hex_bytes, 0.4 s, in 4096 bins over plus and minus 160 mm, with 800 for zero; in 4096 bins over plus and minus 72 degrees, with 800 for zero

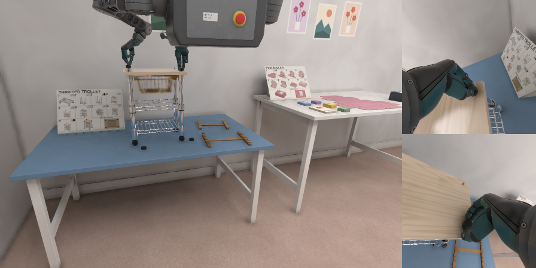R -113 86 1317, 1 100 0, 13 0 99, 39, tips 15 20 124, 24 73 126, 6 74 126, -10 40 62. L -427 69 1412, 1 100 1, 80 -2 59, 0, tips 15 -42 124, 24 -50 125, 6 -50 125, -10 -42 60. Base. Camera 529, 1 34 94, 100 -2 0

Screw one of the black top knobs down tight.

8057F88047F48072B69B4800800800800800800800800800800806815800800800800800800FFF800800800800800800800800800800800800800800800
